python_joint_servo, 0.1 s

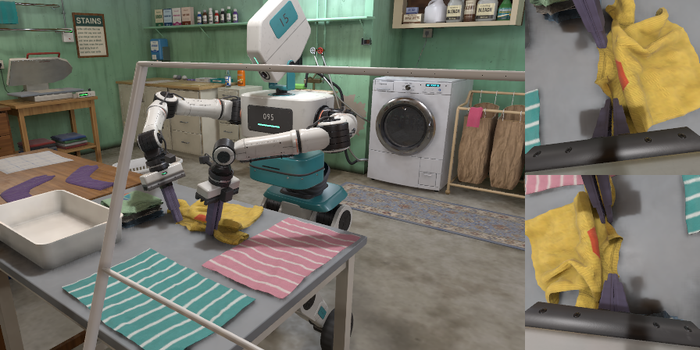R joints 102 21 -114 71 -55 69 -36, 533 -70 16, -10 28 -95, 96 -22 -17, 0. L joints 96 28 -101 81 -73 71 -42, 531 81 17, 0 -26 -96, -100 2 0, 5. Torso joints 213. Base. Camera 1339 940 553, -74 -60 -30, -63 78 -1
right.servo_j([1.779, 0.371, -1.992, 1.238, -0.968, 1.201, -0.625])
right.gripper.move(0.000)
left.servo_j([1.672, 0.490, -1.769, 1.406, -1.279, 1.235, -0.729])
left.gripper.move(0.005)
torso.move(0.213)
base.move(0.000, 0.000, 0.000)

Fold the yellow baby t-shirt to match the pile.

right.servo_j([1.771, 0.368, -1.991, 1.234, -0.969, 1.200, -0.627])
right.gripper.move(0.004)
left.servo_j([1.665, 0.487, -1.772, 1.400, -1.284, 1.230, -0.731])
left.gripper.move(0.007)
